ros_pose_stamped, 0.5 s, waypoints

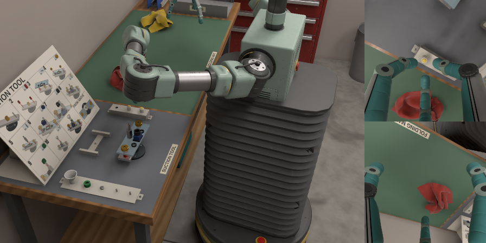R 410 -192 1058, 0 0 -100, 0 100 0, 142, tips 0 -82 147, 71 41 147, -71 41 147. L 440 222 901, -1 1 -100, 38 93 0, 30, tips 0 23 146, 20 -12 147, -20 -11 146. Base. Camera -156 1327 1784, 28 -73 -63, -93 -36 0
right_pose: {position: {x: 0.4101, y: -0.1921, z: 1.0581}, orientation: {x: 0.000, y: -1.000, z: 0.000, w: 0.001}}
right_gripper: {position: 0.1421}
right_thumb: {thumb_x: 0.0000, thumb_y: -0.0818, thumb_z: 0.1467}
right_index: {index_x: 0.0707, index_y: 0.0408, index_z: 0.1467}
right_middle: {middle_x: -0.0707, middle_y: 0.0408, middle_z: 0.1467}
left_pose: {position: {x: 0.4398, y: 0.2218, z: 0.9008}, orientation: {x: -0.192, y: -0.981, z: -0.003, w: 0.005}}
left_gripper: {position: 0.0304}
left_thumb: {thumb_x: 0.0000, thumb_y: 0.0233, thumb_z: 0.1464}
left_index: {index_x: 0.0202, index_y: -0.0119, index_z: 0.1468}
left_middle: {middle_x: -0.0198, middle_y: -0.0114, middle_z: 0.1465}
base: {forward: 0.0000, left: 0.0000, turn_left: 0.000}

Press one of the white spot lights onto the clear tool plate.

right_pose: {position: {x: 0.4097, y: -0.1916, z: 1.0584}, orientation: {x: 0.000, y: -1.000, z: 0.000, w: 0.002}}
left_pose: {position: {x: 0.4448, y: 0.2087, z: 0.8723}, orientation: {x: -0.188, y: -0.982, z: -0.002, w: -0.001}}
left_thumb: {thumb_x: 0.0000, thumb_y: 0.0241, thumb_z: 0.1464}
left_index: {index_x: 0.0202, index_y: -0.0114, index_z: 0.1460}
left_middle: {middle_x: -0.0200, middle_y: -0.0113, middle_z: 0.1465}
base: {forward: -0.0001, left: 0.0001, turn_left: 0.000}
